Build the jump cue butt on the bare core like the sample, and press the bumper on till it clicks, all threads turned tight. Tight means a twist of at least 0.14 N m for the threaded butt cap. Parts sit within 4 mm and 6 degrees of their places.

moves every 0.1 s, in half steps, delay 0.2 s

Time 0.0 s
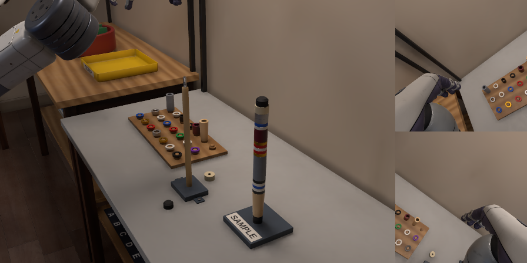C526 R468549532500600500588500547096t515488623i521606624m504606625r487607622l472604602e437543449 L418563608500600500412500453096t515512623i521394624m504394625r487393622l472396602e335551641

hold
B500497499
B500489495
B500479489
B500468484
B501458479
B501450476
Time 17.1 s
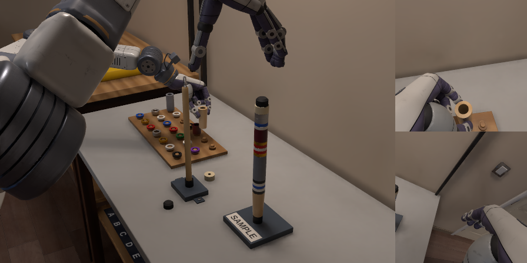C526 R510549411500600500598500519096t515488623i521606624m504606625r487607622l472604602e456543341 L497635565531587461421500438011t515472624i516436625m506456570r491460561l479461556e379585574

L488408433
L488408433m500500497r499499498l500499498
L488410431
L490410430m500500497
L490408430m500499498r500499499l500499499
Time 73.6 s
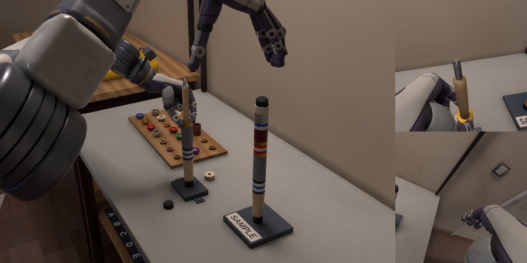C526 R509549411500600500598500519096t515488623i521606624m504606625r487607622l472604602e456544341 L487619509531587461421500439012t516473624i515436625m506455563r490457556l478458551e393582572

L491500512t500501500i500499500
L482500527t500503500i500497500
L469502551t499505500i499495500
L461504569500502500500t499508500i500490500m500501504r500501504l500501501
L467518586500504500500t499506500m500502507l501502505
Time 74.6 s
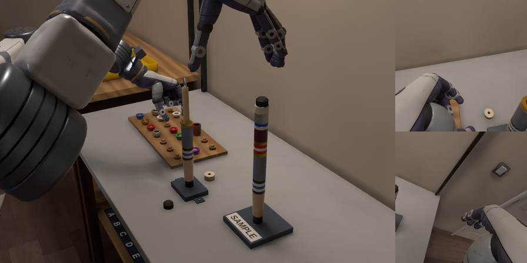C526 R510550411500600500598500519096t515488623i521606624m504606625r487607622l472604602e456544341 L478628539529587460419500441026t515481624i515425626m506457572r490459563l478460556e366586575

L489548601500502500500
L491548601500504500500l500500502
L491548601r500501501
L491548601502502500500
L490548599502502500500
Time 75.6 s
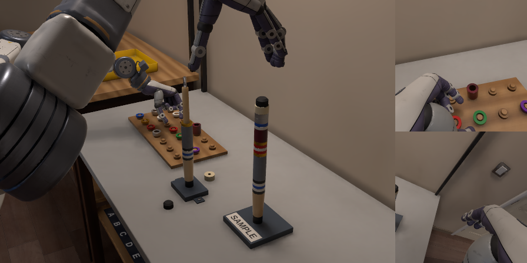C526 R510549411500600500598500519096t515488623i521606624m504606625r487607622l472604602e456544341 L473655589527586458416500445026t515482624i515425626m506457574r490460566l479461560e364588575

L499536506
hold
hold
hold
hold
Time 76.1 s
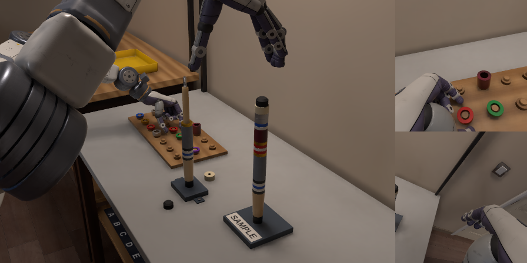C526 R510550411500600500598500519096t515488623i521606624m504606625r487607622l472604602e456543341 L473663592527587458416500445026t515482624i515425626m506457574r490460566l479461560e368589575

hold
L502500500t500488500i500512500
L502502500
Lt500488500i500513500
Lt500495500i500505500
Lt500496499i501507498m500500499l500500499
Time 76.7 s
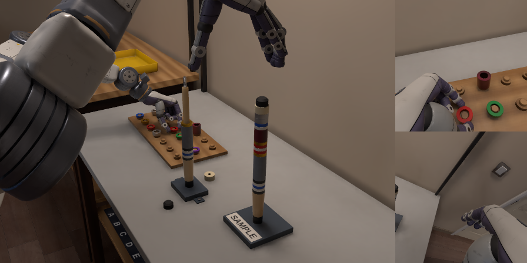C526 R510549411500600500598500519096t515488623i521606624m504606625r487607622l472604602e456543341 L473663592527587458416500445013t515473625i515433626m506457574r490460566l479461560e368589575

L500496498t501491497i502512496m500500497r500500497l500500498
L501474494t501486495i502515494l501500497
L503444485i502513496m500500497r500500497
L507426459t502483496i502514496m500500497r500500497l501499497
L511420434500498500500m500500497r500500497
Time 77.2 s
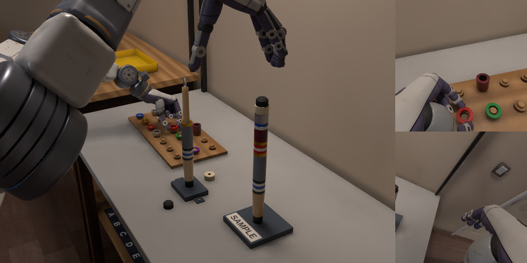C526 R510550412500600500598500519096t515488623i521606624m504606625r487607622l472604602e456543341 L473657590527587458416500445012t515473624i515436625m507456571r490460563l479461557e366588575

L514418421i502515496m500500497r500500497l500500498
L514418421498498500500t502485496m500500497r500500497l500500498
L514420421498496500500
L514420421i503517495m500500497r500499497l500499498
L514420421500498500500
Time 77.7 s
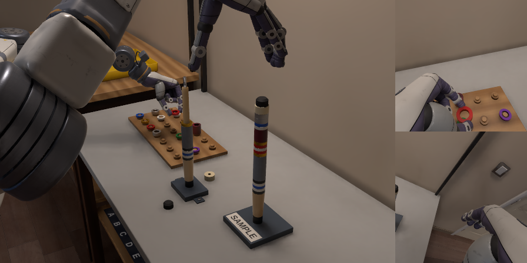C526 R510549411500600500598500519096t515488623i521606624m504606625r487607622l472604602e456543341 L477636571528587459417500444011t515472624i515435626m507456567r491460559l479460554e360585574

L514420419500498500500m500500497l500499498
L514422419
L514422421498498500500i502516495m500499498r499499499l500499499
L516420418498498500500
Re498500500 L514420419500498500500e549480501
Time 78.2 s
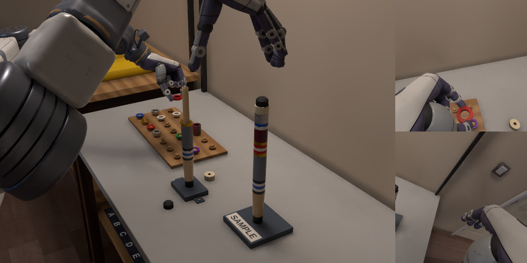C526 R510549411500600500598500519096t515488623i521606624m504606625r487607622l472604602e456543341 L480615550529587460419500442011t515472624i516435626m507456563r490459557l479459551e365584575

L514420421500498500500r500498499e555470497
L514418421500498500500e561468496
L514420419500498500500
L514424419498498500500
L515436414498498500500
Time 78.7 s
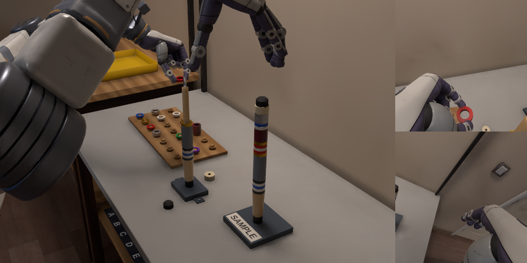C526 R510549411500600500598500519096t515488623i521606624m504606625r487607622l472604602e456543341 L484594529530587461420500440012t515472624i516435626m507455563r490457556l478459551e380577574

L515452416500498500500
L512484429
L508510449
L504518474e515496494
L502508491e500494500
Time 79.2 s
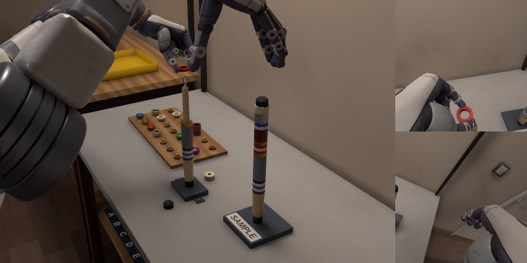C526 R510550411500600500598500519096t515488623i521606624m504606625r487607622l472604602e456543341 L487585510531587461421500438012t515472624i516435626m507455563r490457556l478459551e396571570

L500500500
hold
hold
L500518500
L500536500
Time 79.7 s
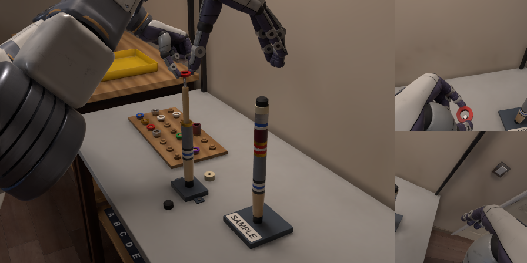C526 R510549411500600500598500519096t515488623i521606624m504606625r487607622l472604602e456543341 L487586509531587461421500438012t515472624i516435626m507455563r490457556l478459551e396570569

L500544500
L500542500
L500550500t503485496
L500562502
L500578500
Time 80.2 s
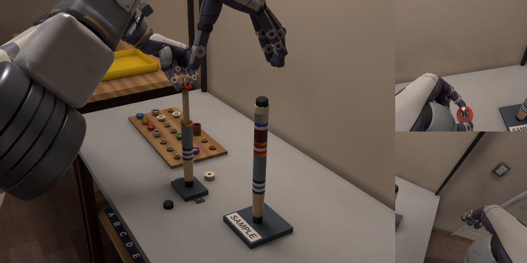C526 R510549411500600500598500519096t515488623i521606624m504606625r487607622l472604602e456543341 L487597509531587461421500438012t515472624i516435626m507455563r490457556l478459551e395574571

L500588500
L500578500e495524503
L502558500e497514503
L500530500e498504500
L500512500
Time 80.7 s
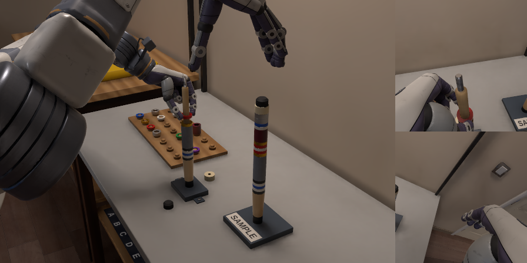C526 R510549412500600500598500519096t515488623i521606624m504606625r487607622l472604602e456543341 L487616509531587461421500439012t516472624i516435626m507455563r490457556l478459551e393580572

hold
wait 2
Lt501492498i501508498
L499502504t499500500i500501500
L491502512t500502500i500498500
L481500525500498500500t500504500i500496500
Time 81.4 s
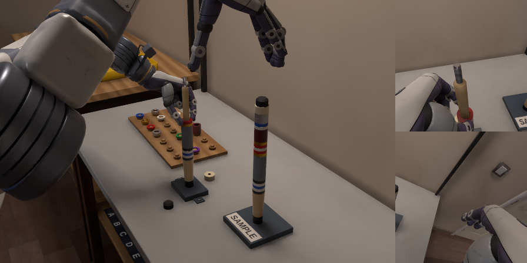C526 R509549411500600500598500519096t515488623i521606624m504606625r487607622l472604602e456543341 L487617509531587461421500438013t516473624i516435626m507455563r490457556l478459551e393581572

L466500549500492500500t500509500i500489500m500501503r500501502l500501502
L459502569500486500500t499508500m500501507r500503503l501503503
L461514587500482500500t499505500i499494500m500501509r500502506l500502505
L470528598500480500500r500501504l500501503
L477536602500480500500m499500505r500500503l500500502
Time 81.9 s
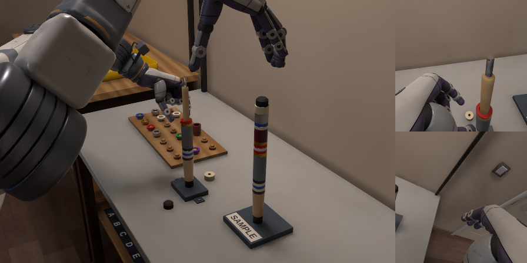C526 R510549411500600500598500519096t515488623i521606624m504606625r487607622l472604602e456543341 L480618521533587463426500433026t516481625i516424626m507456567r490459558l479461553e378583575

L479538604500480500500r500500502l501500502
L479538604500480500500r500500502
L479538602500480500500m500500501r500500502
L478538600500482500500r500500502l500500502
L479540602500480500500r500500502
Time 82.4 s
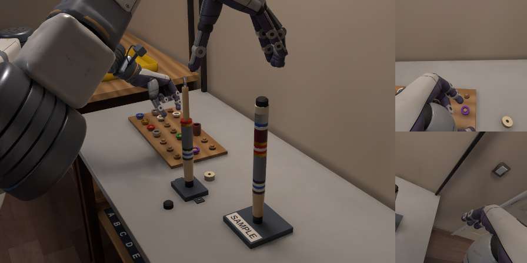C526 R510549411500600500598500519096t515488623i521606624m504606625r487607622l472604602e456543341 L474627548540587469439500421027t515482625i515424626m506457574r490460563l479461557e361586574

L479540602500480500500r500500502
L479538602502480500500l500500501
L479538602502480500500
L479538602500480500500
L479540602500480500500
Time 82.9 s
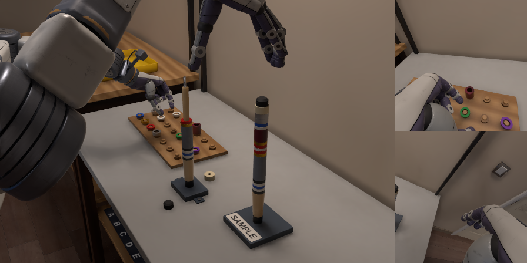C526 R510549411500600500598500519096t515488623i521606624m504606625r487607622l472604602e456543341 L469637575544587477453500412027t515482625i515424626m506457574r490460566l478461559e353586573

L479538602500480500500
L481538601500480500500
L480540599502480500500
L482548589502480500500
L483558576500484500500
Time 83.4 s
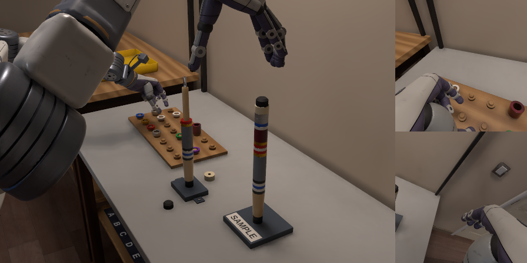C526 R510549411500600500598500519096t515488623i521606624m504606625r487607622l472604602e456543341 L463648602548586484470499405027t515482625i515424626m506457574r490460566l478461560e353586573

L491562547500490500500
L495558524
L499534504
hold
hold
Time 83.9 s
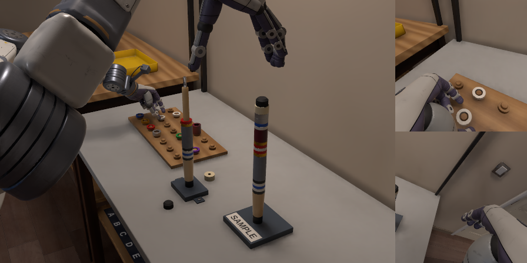C526 R510549412500600500598500519096t515488623i521606624m504606625r487607622l472604602e456543341 L461662616549586489479500402027t515482625i515424626m506457574r490460566l478461560e359588574

hold
hold
L500502502t500487500i501514500
L500504502
Lt500487499i501515499
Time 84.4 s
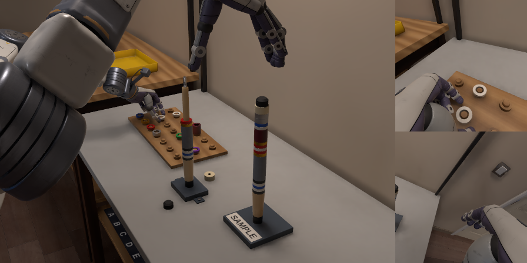C526 R510549411500600500598500519096t515488623i521606624m504606625r487607622l472604602e456543341 L460663616549586490479500402024t515480625i515426626m506457574r490460566l478461560e359588574

Lt500496500i500504499
Lt500494498i500509497m500500499r500500499l501500499
L500496500t501489496i501514495m500500497r500500497l501500497
L501474496t501485495i502517495
L505448485500502500500i503515496m500500497r500500497
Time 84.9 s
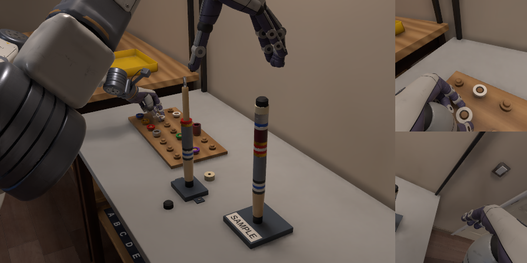C526 R510549411500600500598500519096t515488623i521606624m504606625r487607622l472604602e456543341 L460663616549587489479500402013t515474625i515436626m506457573r490460565l479461559e359588574

L510432456500510500500t502484496m500500497r500500497l501499497
L518430430500516500500m500500497
L523432416500518500500m500500497r500500497
L523434414500518500500i501515495m500500497r500500497l500500498
L523434413500518500500
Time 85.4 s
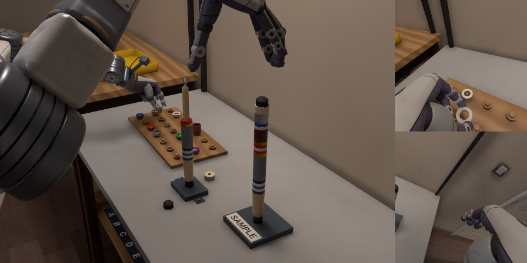C526 R510549411500600500598500519096t515488623i521606624m504606625r487607622l472604602e456543341 L464647603548587485470500404012t514473624i516436626m506456568r490460560l479460554e353585573

L523436414500518500500m500500497r500499497l500500498
L523436414498518500500
L523434413498520500500
L523434414500520500500t502485496m500499498r499499499l500499499
L523434414500518500500
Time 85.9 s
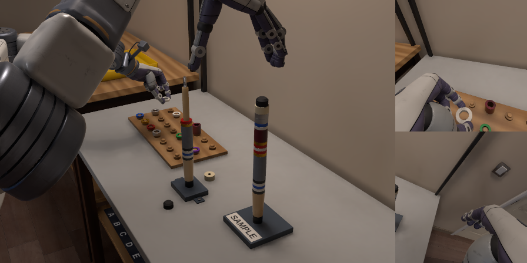C526 R510549411500600500598500519096t515488623i521606624m504606625r487607622l472604602e456543341 L469630580545587478455500411012t515473624i515436626m506456565r491459557l479460552e353585573

L523436414500518500500
L525436414498518500500m500499499r500498499l500499499
L524436412498518500500
L523436414500518500500
L523434414500520500500
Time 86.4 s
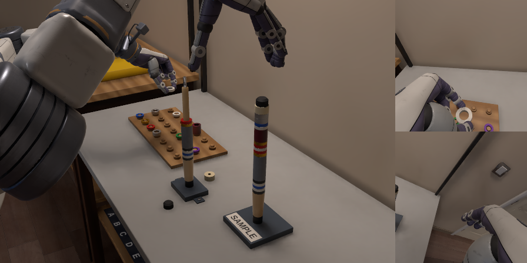C526 R510549411500600500598500519096t515488623i521606624m504606625r487607622l472604602e456543341 L475612557541587471441500419013t515473624i515436626m506455563r490457556l478459551e362585574

Re500500500 L523434414500518500500e560484502
L523434414500518500500
L523434414500518500500
L523438414498518500500
L524436412498518500500
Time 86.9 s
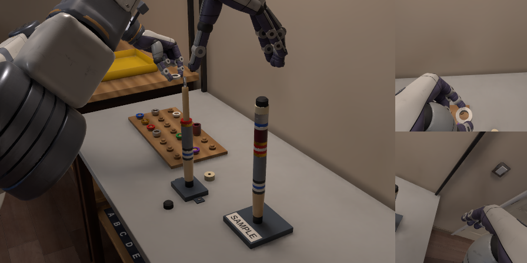C526 R510549411500600500598500519096t515488623i521606624m504606625r487607622l472604602e456543341 L481595534535587465429500430013t515473624i515436626m506455562r490457556l478458550e378581574

L524448412500514500500
L523462413500512500500
L516492430
L513512450e534490488
L507518476
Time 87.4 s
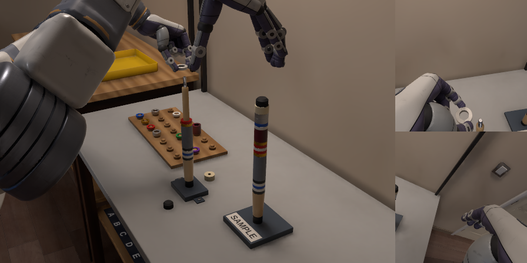C526 R510550411500600500598500519096t515488623i521606624m504606625r487607622l472604602e456543341 L487584512531587461421500439013t515473624i515436626m506455562r490457556l478458550e397576570

hold
hold
hold
hold
L502518500
L502534500
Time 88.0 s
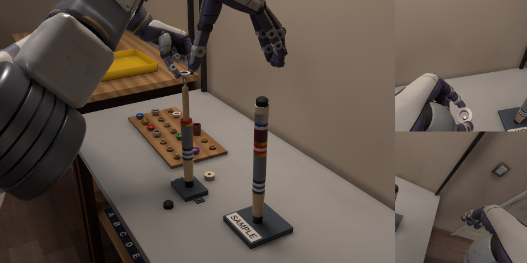C526 R510549411500600500598500519096t515488623i521606624m504606625r487607622l472604602e456543341 L487586509531587460421500438013t515473624i515436626m506455562r490457556l478458550e399575569

L502542501
L500540502
L500546500
L500556498
L500572500
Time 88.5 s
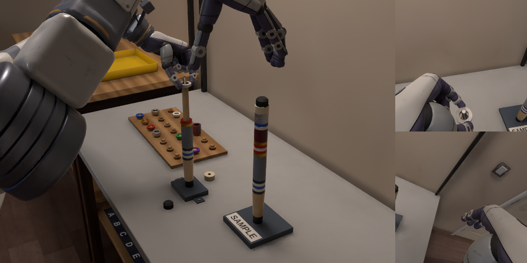C526 R510549411500600500598500519096t515488623i521606624m504606625r487607622l472604602e456543341 L488595509531587460421500439013t515473624i515436626m506455562r490457556l478458550e397579570

L500582502
L500574502
L500554500e493514504
L500530500e496504501
Le498500500
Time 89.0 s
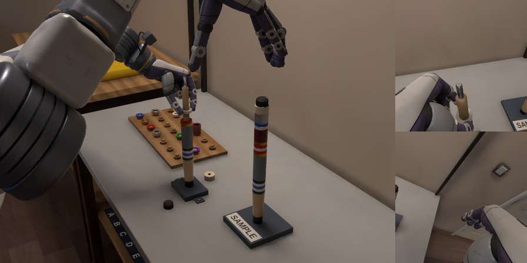C526 R510549411500600500598500519096t515488623i521606624m504606625r487607622l472604602e456543341 L488613509531587460421500439013t515473624i515436626m506455562r490457556l478458550e395586571

hold
hold
L500500502t501489497i502511497
L499500504t500496499i500504499
L491500512t500501500i500499500
L481500525500502500500t500503500i500496500
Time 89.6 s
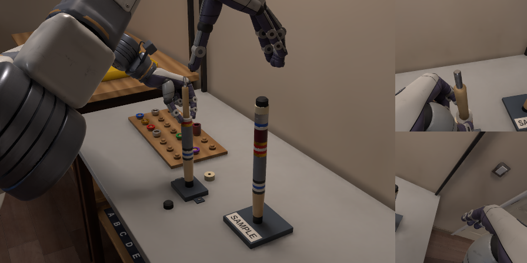C526 R510550411500600500598500519096t515488623i521606624m504606625r487607622l472604602e456543341 L488615509531587460421500439014t515474624i515436626m506455562r490457556l478458550e394586572

L466500549500506500500t500504500i500494500
L456504568500510500500t500508500i500489500m500501505r500502504l501502502
L456518584500512500500t500505500m500501506l500502505
L462532591500514500500i500495500m500500506r500502507l500501504
L467542596500514500500m500500506r500500504l500501506
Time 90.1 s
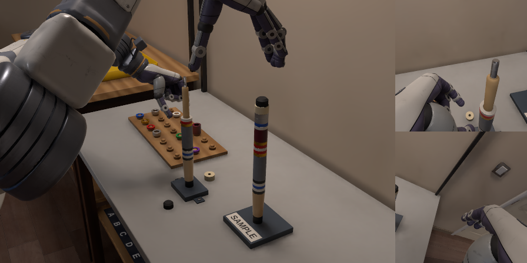C526 R509549411500600500598500519096t515488623i521606624m504606625r487607622l472604602e456543341 L479617523528587459418500443025t515481624i515426626m506456566r490458558l479460553e376586575

L469546596500514500500m500500505r500500502
L469546596500514500500m500501505r500500502l501501504
L469546596500514500500
L469546596500512500500r500500502
L469548596502514500500r500500502
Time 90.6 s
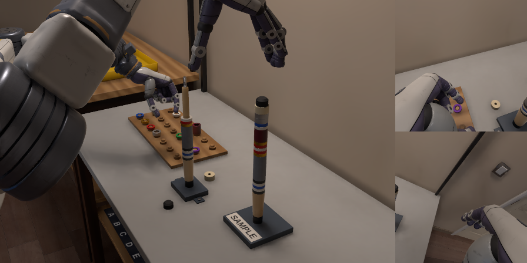C526 R510549411500600500598500519096t515488623i521606624m504606625r487607622l472604602e456543341 L471628547523586455411500454026t515482624i515425626m506456574r490459564l479461559e356585574

L469546596502514500500
L469546596500514500500r500501501
L467548596500514500500r500501501
L469546594502514500500
L471546593502514500500
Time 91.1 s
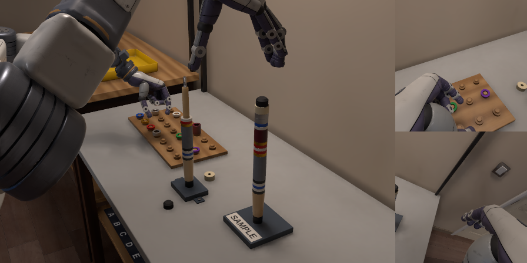C526 R510549411500600500598500519096t515488623i521606624m504606625r487607622l472604602e456543341 L462641573517586453406500465026t515482624i515425626m506456574r490460566l479461559e352584573

L470548591500514500500
L472556583500514500500
L479564569502512500500
L487566542
L494558520
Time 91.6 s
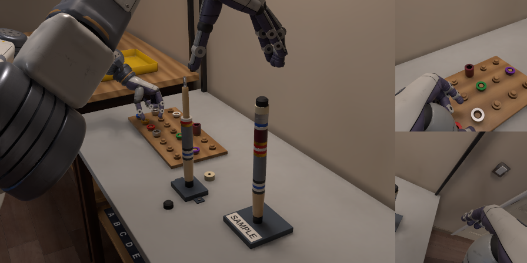C526 R510549411500600500598500519096t515488623i521606624m504606625r487607622l472604602e456543341 L455655595512586451403500477026t515482624i515425626m506456574r490460566l479461559e360588574

L497534505
hold
hold
hold
hold
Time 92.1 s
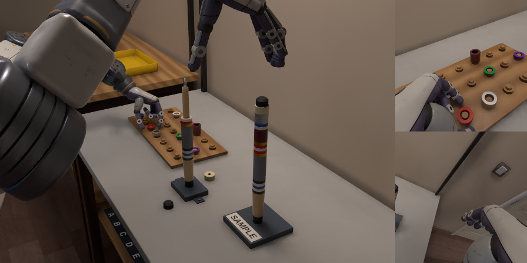C526 R510549411500600500598500519096t515488623i521606624m504606625r487607622l472604602e456543341 L454663597511587451403500477026t515482624i515425626m506456574r490460566l479461559e363590574

Lt500488500i500513500
L502502500
Lt500488500i501514500
Li500503499
Lt500495498i501507497m500500499r500500499
L500498500t501490497i502513496m500500497r500500497l500499498
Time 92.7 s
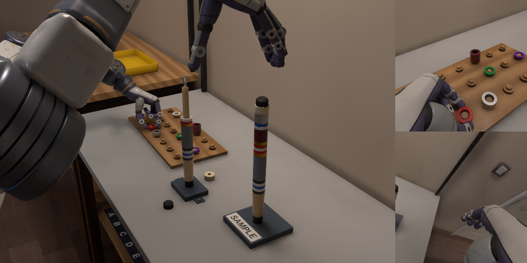C526 R510549411500600500598500519096t515488623i521606624m504606625r487607622l472604602e456543341 L454663597511587452403500477013t515473625i515435627m506456574r490460566l479461559e364590574

L501474496t501487495i503517495l501500497
L505446486t501486496i502515496m500500497r500500497
L514430462500494500500t501484496m500500497r500500497l501500497
L522426435500490500500m500500497r500500497
L529424421500488500500m500500497r500500497l500500498
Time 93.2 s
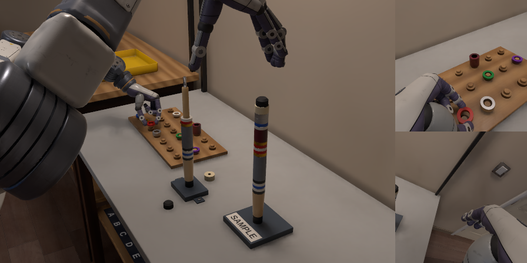C526 R510550412500600500598500519096t515488623i521606624m504606625r487607622l472604602e456543341 L455656596512587452403500477012t515473624i516437625m507456571r490460563l479461557e359587574

L529426421498488500500t501485496m500500497r500500497l500500498
L529428421498488499500
L529428421498488499500m500500497r499499498l500499498
L531426421500486500500
L529428421500486500500m500500497r500499498
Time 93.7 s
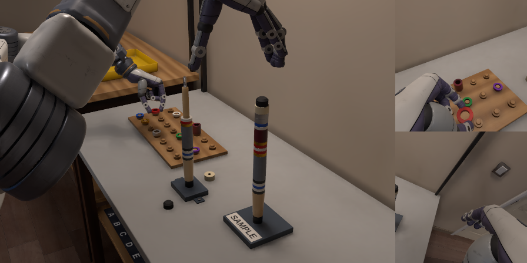C526 R510550411500600500598500519096t515488623i521606624m504606625r487607622l472604602e456543341 L462636575517587453406500467012t515473624i515436626m507456567r491460559l479461553e351584573

L531428421498488500500m500499498r500499499l500499499
L529428421498488500500
L529428423498488500500
L529428423498488500500m500500499r500499499l500499499
L531428421498488500500
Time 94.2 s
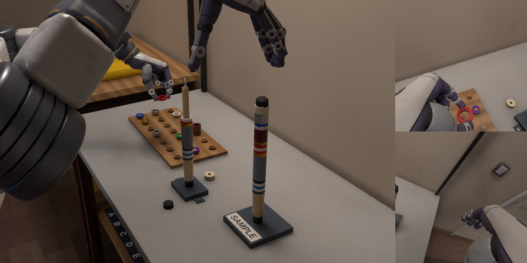C526 R510549411500600500598500519096t515488623i521606624m504606625r487607622l472604602e456543341 L470617555522587455410500456012t515473624i515436626m507455563r490459557l478459552e355584573

L531430421500486500500
L529428421500488500500r499499499e579498504
Re500496498 L529428421500488500500e588490500
L530428419500488500500e597484494
L530432419500488500500
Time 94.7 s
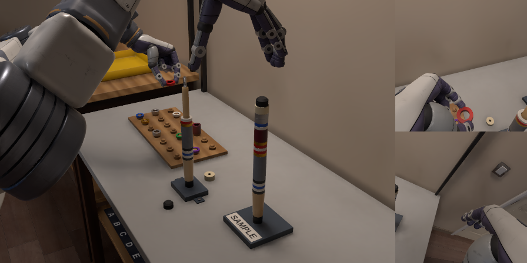C526 R510549411500600500598500519096t515488623i521606624m504606625r487607622l472604602e456543341 L478598535527587458416500446012t515473624i515436626m507455562r490458556l478458551e374584575

L532442418498490500500
L530458419498492500500
L525488432
L518512453
L509518475
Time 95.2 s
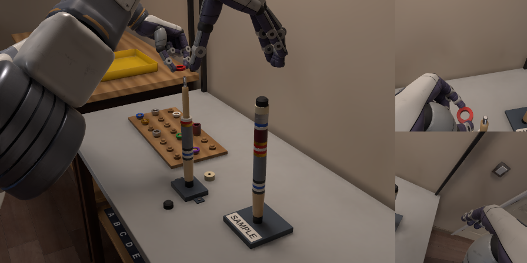C526 R510549411500600500598500519096t515488623i521606624m504606625r487607622l472604602e455543341 L486584514531586460421500439012t515473624i515436626m507455562r490458556l478458551e399580570

hold
hold
hold
hold
L500520500
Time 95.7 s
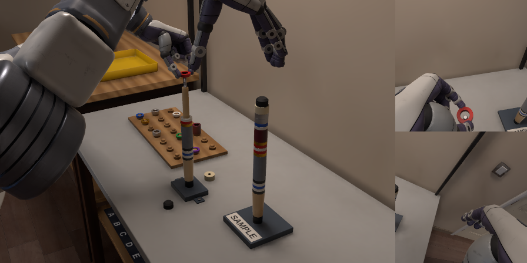C526 R510549411500600500598500519096t515488623i521606624m504606625r487607622l472604602e455543341 L487586509531586460421500439012t515473624i515436626m507455562r490458556l478458551e401580569

L500540500
L500550502e483510506
L500554502e483512506
L500570500
L502586500
